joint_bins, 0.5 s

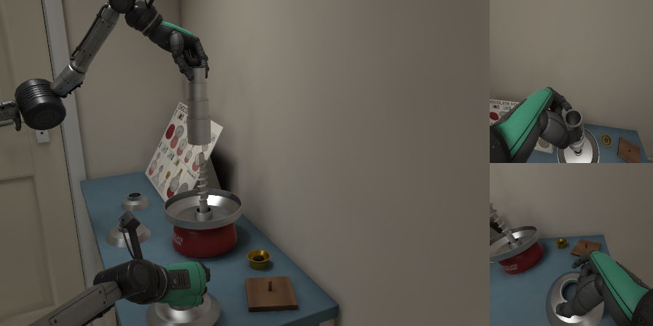R joints 51 71 -65 116 -140 25 -88, 525 -161 68, 15 69 -70, 98 -21 0, 54, tips 15 0 124, 15 94 126, 6 44 74, -10 40 66, -21 39 59. L joints 96 12 -35 70 37 -96 65, 671 72 441, 20 -46 -86, -91 -41 1, 19, tips 15 -21 124, 16 -66 125, 7 -45 63, -10 -42 56, -22 -41 51. Torso joints 221. Base. Camera 302 -835 567, 45 83 -33, 88 -48 0

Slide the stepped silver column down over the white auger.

128 128 128 128 128 128 128 143 128 128 128 128 128 128 128 128 128 128 128 128 128 128 128 124 129 128 130 127 130 129 11 128 128 128 128 128 128 128 128 128 128 128 128 128 128 128 128 128 128 128
